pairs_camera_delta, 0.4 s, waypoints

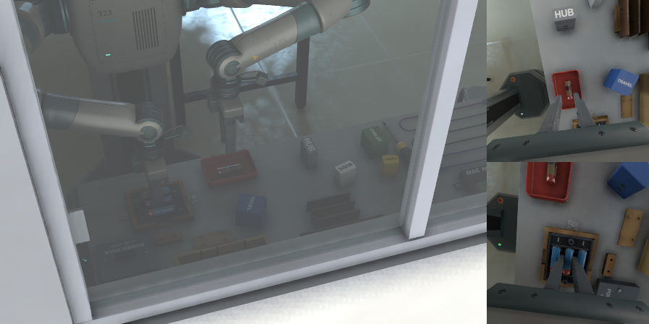R -209 94 1927, 1 71 71, 29 67 -68, 21. L -37 -46 1957, 1 71 70, 28 67 -68, 30. Base. Camera 1446, -1 -71 -70

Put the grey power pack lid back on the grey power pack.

R: position x=-3 y=-24 z=-24 rotation rx=+0.0 ry=-0.4 rz=-1.0 | L: position x=+0 y=+0 z=+0 | base forward=+0 left=+0 turn_left=+0.0
